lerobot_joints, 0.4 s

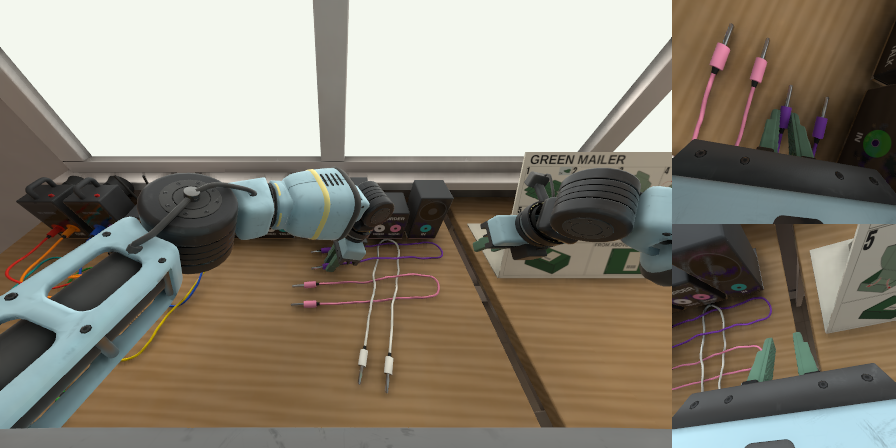R joints 121 70 -99 125 69 -72 58, 492 -321 127, 42 1 -91, 1 -100 0, 26. L joints 113 -8 -113 57 94 -94 166, 523 15 15, -8 42 -91, 98 19 0, 13. Torso joints 416. Base. Head 0 46. Camera 189 0 504, 70 0 -72, 0 -100 0
{"right_j1.pos": 121.2, "right_j2.pos": 70.0, "right_j3.pos": -98.6, "right_j4.pos": 124.5, "right_j5.pos": 68.8, "right_j6.pos": -72.0, "right_j7.pos": 58.0, "right_grip.pos": 24, "left_j1.pos": 113.4, "left_j2.pos": -8.4, "left_j3.pos": -112.8, "left_j4.pos": 56.9, "left_j5.pos": 94.3, "left_j6.pos": -94.3, "left_j7.pos": 165.5, "left_grip.pos": 12, "t1.pos": 415.6, "forward.pos": 0.0, "left.pos": 0.0, "turn_left.pos": 0.0, "pan.pos": 0.0, "tilt.pos": 45.7}

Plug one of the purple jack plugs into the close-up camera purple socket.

{"right_j1.pos": 121.3, "right_j2.pos": 70.0, "right_j3.pos": -98.5, "right_j4.pos": 124.7, "right_j5.pos": 68.9, "right_j6.pos": -72.1, "right_j7.pos": 57.9, "right_grip.pos": 24, "left_j1.pos": 115.4, "left_j2.pos": -7.4, "left_j3.pos": -112.7, "left_j4.pos": 60.1, "left_j5.pos": 95.0, "left_j6.pos": -94.6, "left_j7.pos": 165.8, "left_grip.pos": 0, "t1.pos": 415.0, "forward.pos": 0.1, "left.pos": 0.1, "turn_left.pos": 0.0, "pan.pos": 0.0, "tilt.pos": 45.6}
